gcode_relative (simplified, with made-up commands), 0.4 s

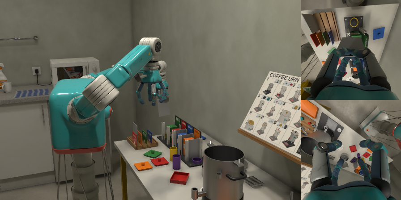R 313 -392 478, 0 0 -100, 0 100 0, 60, tips 0 -37 123, 36 0 123, 0 36 123, -36 0 123. L 516 358 293, 8 1 -100, 63 78 5, 1, tips 0 7 121, 8 0 122, 0 -7 123, -7 0 122. Base. Camera 104 -1593 784, 16 96 -24, 98 -17 -2

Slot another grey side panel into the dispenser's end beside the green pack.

T1 G91 G1 X0.0 Y0.0 Z0.0 A0.0 B0.0 C0.0 S59.5
T2 G91 G1 X7.1 Y-0.8 Z-10.6 A0.2 B-0.3 C2.6 S0.0
